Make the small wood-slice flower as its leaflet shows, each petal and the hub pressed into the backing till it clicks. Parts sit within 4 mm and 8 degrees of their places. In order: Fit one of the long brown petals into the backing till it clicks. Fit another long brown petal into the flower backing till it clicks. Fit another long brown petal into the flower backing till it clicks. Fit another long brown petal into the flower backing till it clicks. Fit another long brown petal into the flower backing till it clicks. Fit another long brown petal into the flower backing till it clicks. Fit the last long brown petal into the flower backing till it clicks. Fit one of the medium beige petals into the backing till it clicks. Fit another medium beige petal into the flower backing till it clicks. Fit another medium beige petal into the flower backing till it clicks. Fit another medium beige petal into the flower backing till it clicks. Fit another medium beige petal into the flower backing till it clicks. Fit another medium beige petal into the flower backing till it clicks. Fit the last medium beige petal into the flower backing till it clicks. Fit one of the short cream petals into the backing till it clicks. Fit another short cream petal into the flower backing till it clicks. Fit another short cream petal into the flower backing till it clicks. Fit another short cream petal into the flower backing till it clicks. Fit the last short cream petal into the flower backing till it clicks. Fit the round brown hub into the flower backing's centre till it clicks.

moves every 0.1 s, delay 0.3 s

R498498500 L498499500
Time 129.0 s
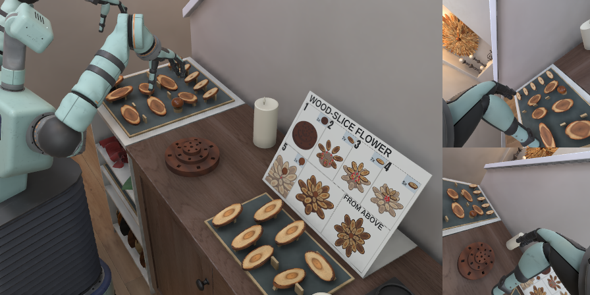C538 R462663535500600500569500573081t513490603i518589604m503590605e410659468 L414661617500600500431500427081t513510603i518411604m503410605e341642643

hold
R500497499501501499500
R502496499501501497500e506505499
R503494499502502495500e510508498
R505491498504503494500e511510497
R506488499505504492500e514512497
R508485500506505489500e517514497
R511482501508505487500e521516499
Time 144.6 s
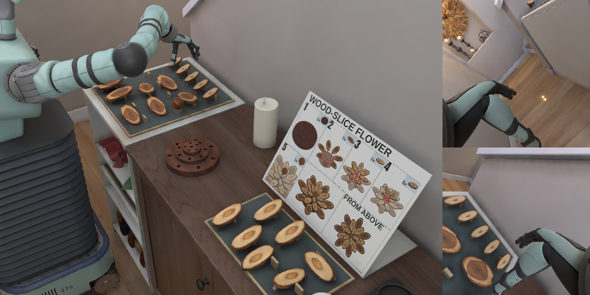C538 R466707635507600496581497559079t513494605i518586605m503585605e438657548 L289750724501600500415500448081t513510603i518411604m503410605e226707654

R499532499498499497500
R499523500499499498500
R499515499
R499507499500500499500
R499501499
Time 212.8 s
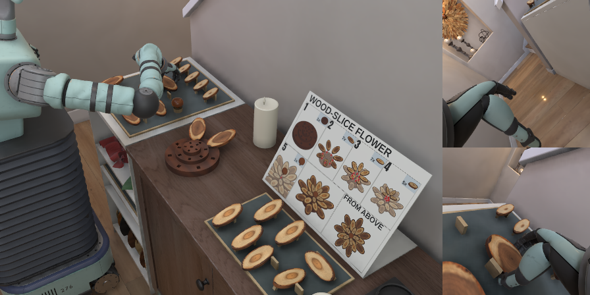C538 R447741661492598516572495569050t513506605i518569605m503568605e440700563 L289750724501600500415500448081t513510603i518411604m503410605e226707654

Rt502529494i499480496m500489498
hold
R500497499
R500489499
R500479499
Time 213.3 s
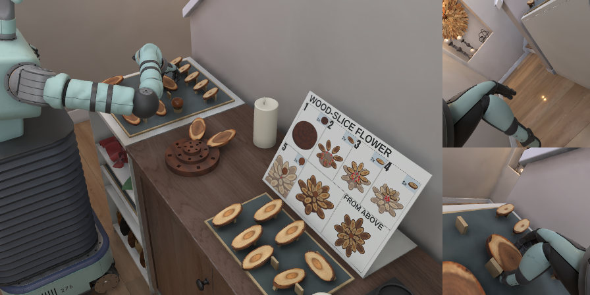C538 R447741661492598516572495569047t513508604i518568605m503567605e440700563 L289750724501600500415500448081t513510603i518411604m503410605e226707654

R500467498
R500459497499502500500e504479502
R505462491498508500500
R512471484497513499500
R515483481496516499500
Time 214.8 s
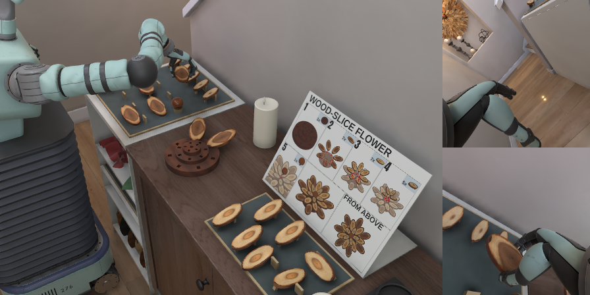C538 R465720638498600502600502510047t513508604i518568605m503567605e442670560 L289750724501600500415500448081t513510603i518411604m503410605e226707654

R516498479496518502500
R512499476496518502500
R508498473496518503500
R499498468496518503500
R491498463496518503500
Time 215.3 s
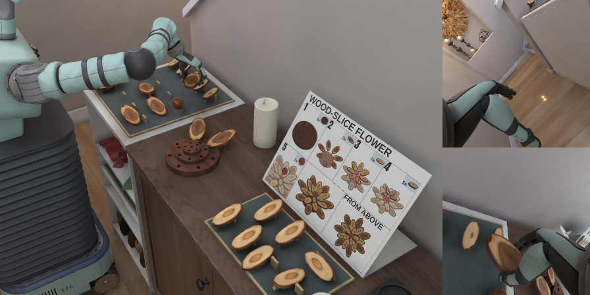C538 R474720626493600496596505474047t513508604i518568605m503567605e441665560 L289750724501600500415500448081t513510603i518411604m503410605e226707654

R487498459497518503500
R484499458497518504500
R482499457497518504500
R483499457497518504500
R483499457498518505500
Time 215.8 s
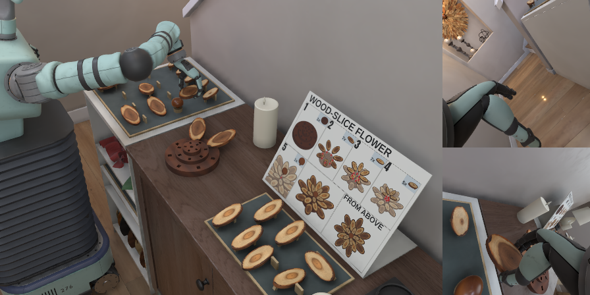C538 R469720605485599494581509442047t513508604i518568605m503567605e439661550 L288750724501600500415501448081t513510603i518411604m503410605e226707654

R482499457498518505500
R482498457498518505500
R483498457499519505500t501529494m501490498
R483499457499519505500
R482499457499518506500
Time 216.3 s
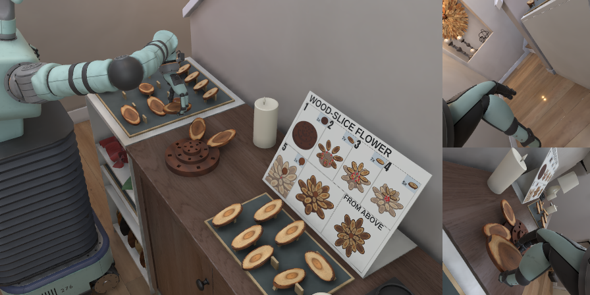C538 R459720582476597498555512418047t513508604i518568605m503567605e435659533 L289750724501600500415501448081t513510603i518411604m503410605e226707654

R482499457500517506500
R483500457500517505500
R485505462500516504500
R487511469500513503500
R492515482500507502500
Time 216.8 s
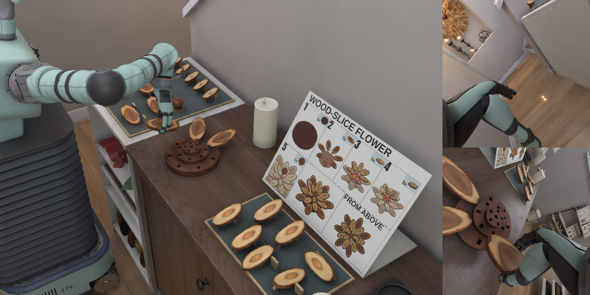C538 R450720559468594508522516404047t512508604i518568605m504567605e424659514 L289750723501600500415501448081t513510603i518411604m503410605e226707654

R497515494
R499509499
R499502500500500500500
hold
hold
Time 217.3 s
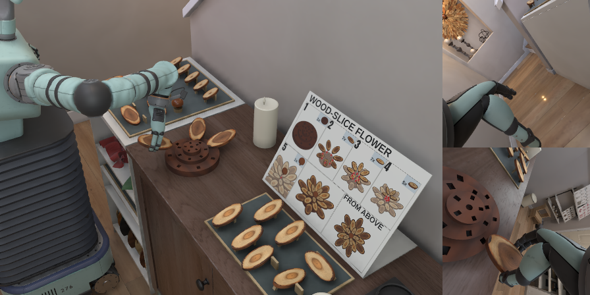C538 R447727550466593512509516402047t512508604i518568605m504567605e420661509 L289750723501600500415500448081t513510603i518411604m503410605e226707654

hold
hold
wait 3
Rt503528494
R499498500
hold
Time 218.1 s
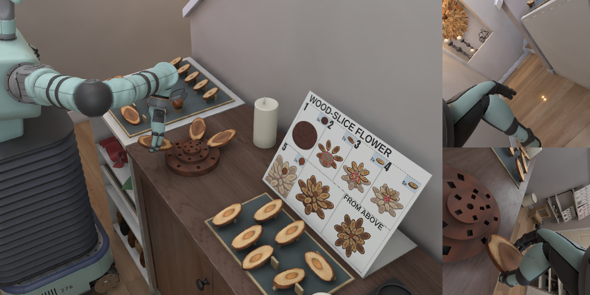C538 R446727550466593513509517402047t512508604i518568605m504567605e420661509 L289750723501600500415501448081t513510603i518411604m503410605e226707654

hold
R500505498
R501510496499501500500
R501509497
R500506499
R499503500
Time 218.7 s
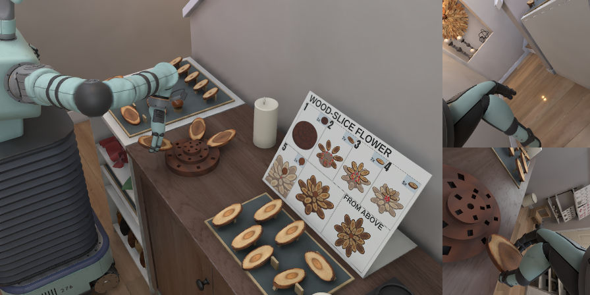C538 R447729550466593512509516402047t512508604i518568605m504567605e420661509 L289750723501600500415501448081t513510603i518411604m503410605e226707654

R499501499
R501500497
R502499496500501500500
R502499497500503500500
R501499499499504499500
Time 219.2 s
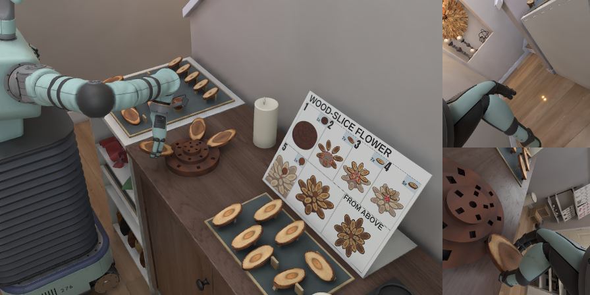C538 R447732549466593512508516402047t512508604i518568605m504567605e421662509 L289750723501600500415501448081t513510603i518411604m503410605e226707654

R499501501495502498500t505529495
R498502503491499497500
R496503505490497496500
R495505505490496495500
R496505503492497495500
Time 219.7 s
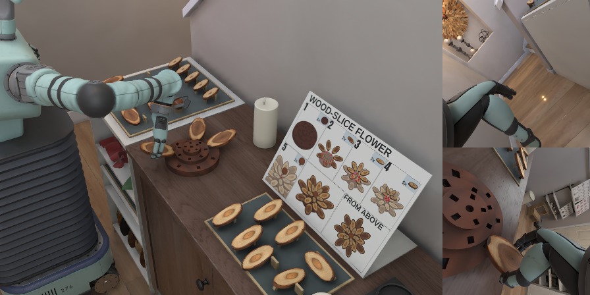C538 R448733549468594508505510401047t511507604i518567605m504567605e423663512 L289750723501600500415501448081t513510603i518411604m503410605e226707654

R496505501495499496500
hold
R499500500499500499500
hold
hold
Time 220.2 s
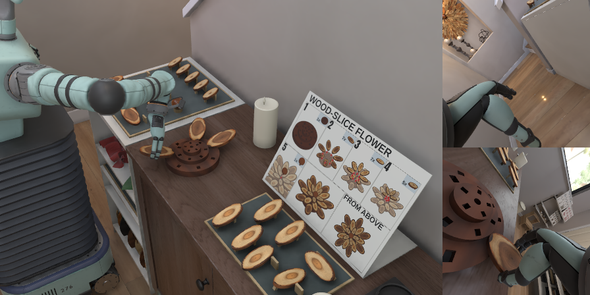C538 R446736550476597493510496401047t514507604i518567605m504566605e427664516 L289750724501600500415500448081t513510603i518411604m503410605e226707654

Rt501523497i499486498m500493499
Rt500508500i500495500m500498500
Rt500499500i500501500m500501500
Rt500499500i500501500m500501500
Rt500499500i500502500m500502500
Rt500498500i500502500m500502500
Rt500496500i500505500m500506500
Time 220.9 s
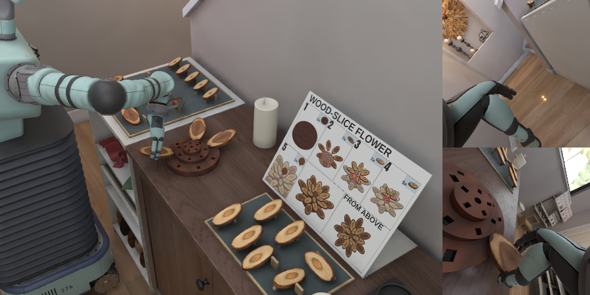C538 R446736550477597493510495401051t513505604i518568605m504568605e427664516 L289750723501600500415500448081t513510603i518411604m503410605e226707654

Rt500495500i500508500m500508500
Rt500497500i500506500
Rt499499500
Rt499501500
hold
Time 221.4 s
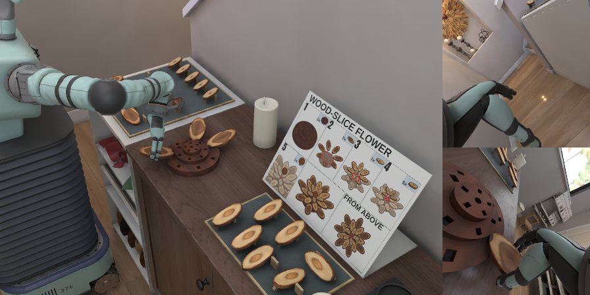C538 R446736550476597493510495401062t513501604i518575605m504575606e427664516 L289750723501600500415500448081t513510603i518411604m503410605e226707654

R499497500t500501500
R499494500
R500491500501500500500
R506489505505500499500
R512488512510501498500
R517491517512502498500
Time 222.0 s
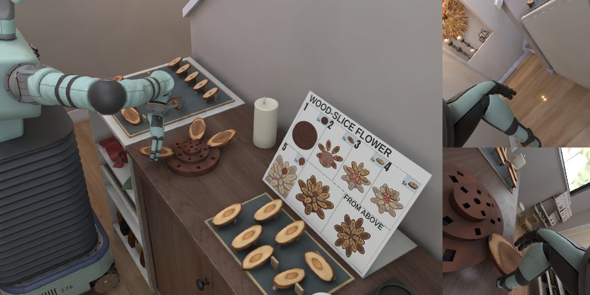C538 R446735550476597493510495401063t513501604i518577605m504577605e426663516 L289750723501600500415500448081t513510603i518411604m503410605e226707654

R519495518512502497500
R516499514512502497500
R510503509512502497500
R504505504
R500506500
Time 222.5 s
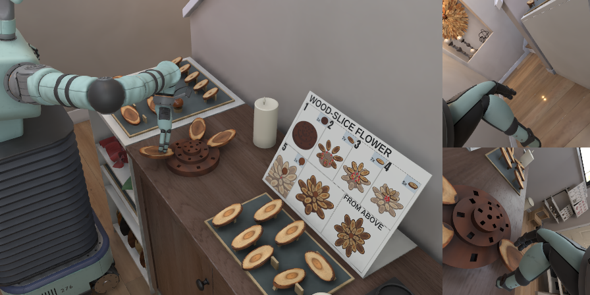C538 R455731559480597512508514401063t513501604i518577605m504577605e426663516 L289750724501600500415500448081t513510603i518411604m503410605e226707654

R499507499501500500500
R499510500m500501500
R499510500
hold
R499509499m500501501
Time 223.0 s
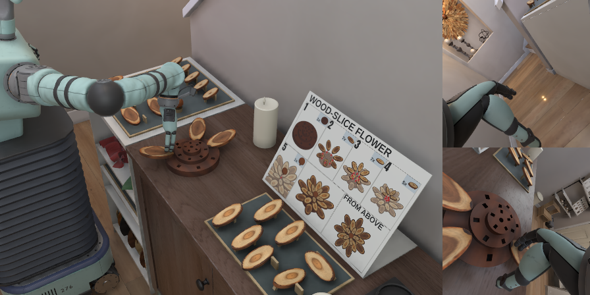C538 R457733561483596520507521403063t513501604i518577605m504576605e426664515 L288750724501600500415501448081t513510603i518411604m503410605e226707654

hold
R499507499t500498500i500503501m500503501
R499495500502500501500t500493500i500510500m500510501
R497482502500501500500t500493500i501511500m500512501
R491475510499505498500i500506499m500508500
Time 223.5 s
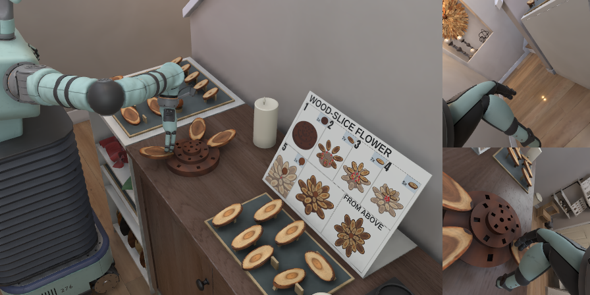C538 R457733561483597518507520402063t513501604i517577605m503577605e427665516 L288750724501600500415501448081t513510603i518411604m503410605e226707654

R481477519499510497500t500498500i500499500m500501499
R475486527498514497500
R472494532497516497500m500498500
R471498534496517497500
R471499534496517497500
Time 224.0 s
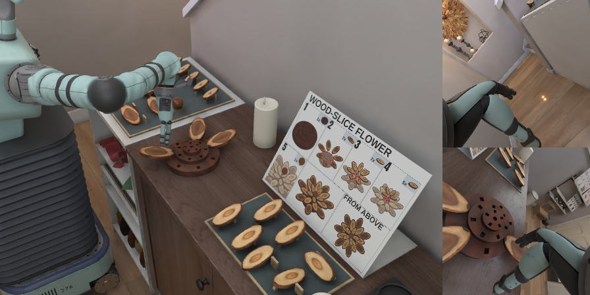C538 R452725567489598518497518402079t513493604i518583606m503587605e428662519 L289749723501600500415501448081t513510603i518411604m503410605e226707654

R471499534496517497500
R470499534496517498500
R472500535495517498500
R476500537495517498500
R483499542496517498500
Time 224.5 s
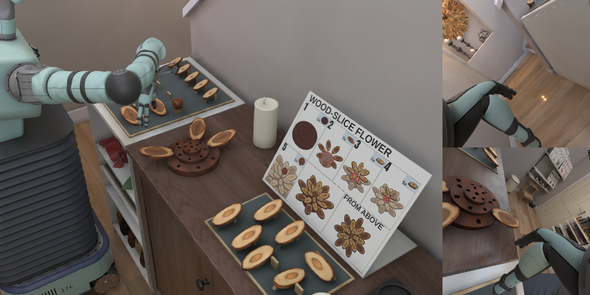C538 R437724586501599512467511406078t513493604i518581607m503585605e437668535 L289750724501600500415500448081t513510603i518411604m503410605e226707654

R489499546495517499500
R494500549495517499500
R497500551495517499500
R499499551495517499500
R499499552496517499500e490499552
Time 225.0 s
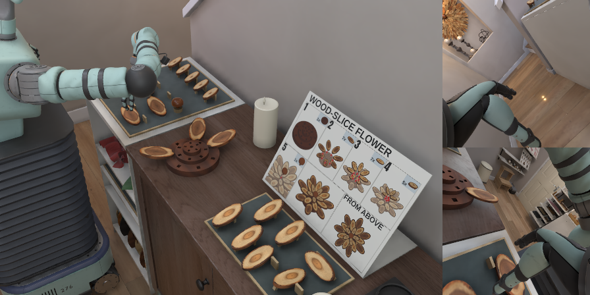C538 R427724609506600500439504421077t513493604i518581607m503585605e442676561 L289750724501600500415500448081t513510603i518411604m503410605e226707654

R499499551496517499500
R500499550496517499500
R500502545496515500500
R500504538497513500500
R500508524499508499500
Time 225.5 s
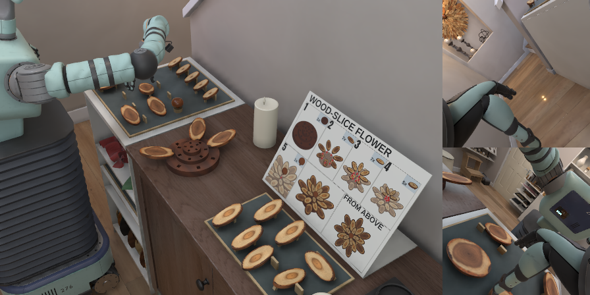C538 R427724637505599487416497445077t513493604i518581607m503585605e436677590 L289750724501600500415500448081t513510603i518411604m503410605e226707654

R500512511500504499500
R500508503
hold
hold
hold
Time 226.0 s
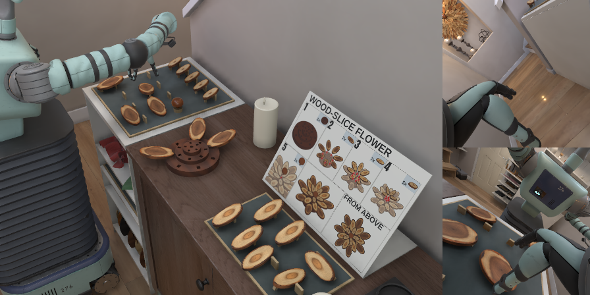C538 R427729652502598481408494461077t513493604i518581607m503585605e429680603 L288750724501600500415500448081t513510603i518411604m503410605e226707653

hold
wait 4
R500499497
hold
hold
hold
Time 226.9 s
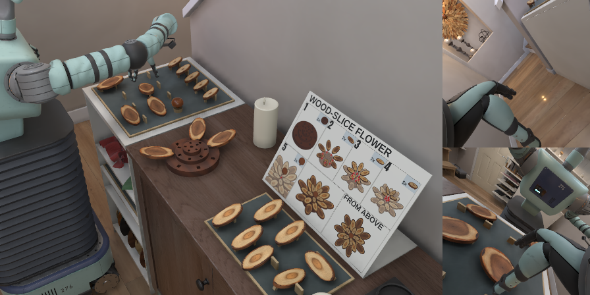C538 R427729652502598482408495460077t513493604i518581607m503585605e429680602 L289750724501600500415500448081t513510603i518411604m503410605e226707653

R499507497t500505500i500501499m500495500
R500516494501500500500i500501499
R500518494i500502499
R500517494t500504500m500495500
R500513495t500504500m500495500
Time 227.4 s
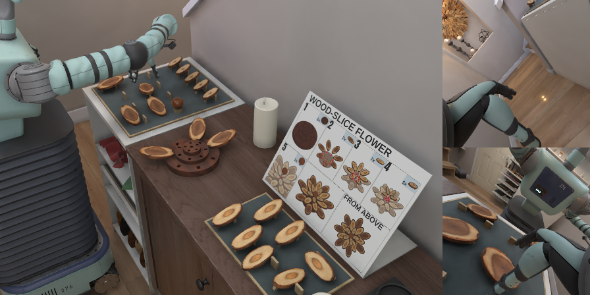C538 R427732651502598482408495460073t513496605i517580607m503583605e430683601 L288750724501600500415501448081t513510603i518411604m503410605e226707653

R500509497t500504500i500505498m500495500
Rt500504500i500508498m500495500
R499500498t500504500m500495500
Rt500504500m500495500
Rt500504500m500495500
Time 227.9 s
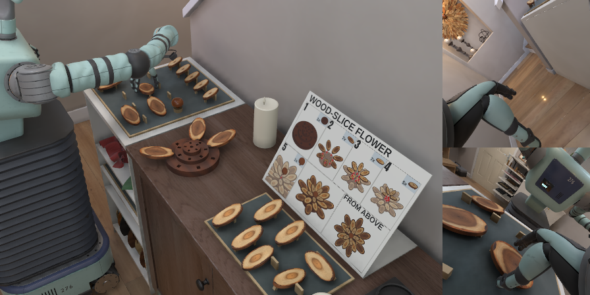C538 R427740649502598483408495460063t513502605i517580607m503576605e430687600 L288750724501600500415500448081t513510603i518411604m503410605e226707653

Rt500504500m500495500
Rt500504500m500495500
Rt500509500i500494502m500497500
Rt501519498i500487503m500494499
Rt502528495i500482503m500491497
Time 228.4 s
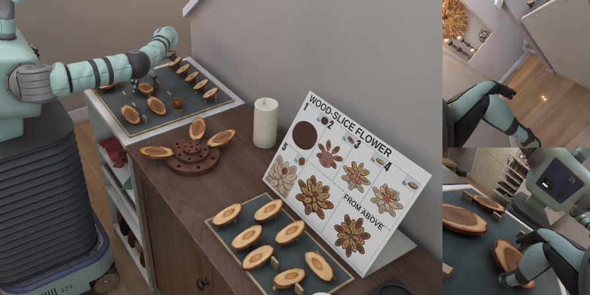C538 R427740649502598483408495460060t513506605i517587605m503570606e430687600 L289750724501600500415500448081t513510603i518411604m503410605e226707653

Rt501524496i500486502m500489497
Rt500523495i500488500m501482496
Rm501480496
Rt500523494i500490499
Rt499524494i500492499m501482496
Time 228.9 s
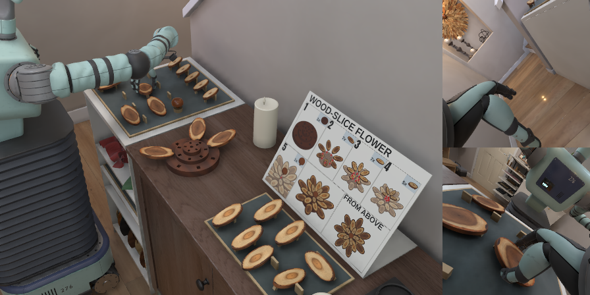C538 R427740649502598483408495460048t514513605i518574608m503573605e430687600 L289750724501600500415500448081t513510603i518411604m503410605e226707653

R500497499
R500490499
R499481498
R500470497
R501463494501500500500
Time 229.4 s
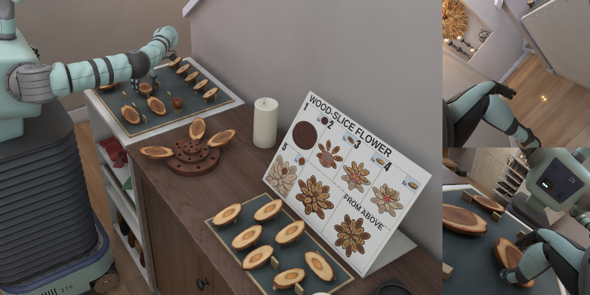C538 R427739649502598483408495460047t514512604i518572607m503571605e430686600 L289750724501600500415500448081t513510603i518411604m503410605e226707653

R505464482503498500500
R511470468506495501500
R515482458508493501500e520493453
R517493452509492501500e518500448
R518498450509492502500
